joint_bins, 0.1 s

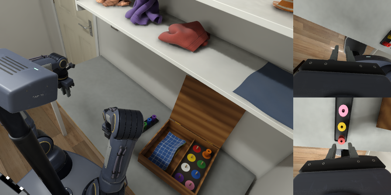R joints -43 27 -7 120 -19 47 58, 320 -33 903, 0 -1 -100, -13 -99 1, 38. L joints -10 0 -15 104 -21 76 0, 362 318 1041, 0 0 -100, 0 -100 0, 23. Torso joints 473. Base. Camera -142 -393 1835, 65 28 -70, 48 -87 10

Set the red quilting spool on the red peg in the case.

128 131 128 129 127 124 129 89 128 128 128 128 128 128 128 53 128 128 128 128
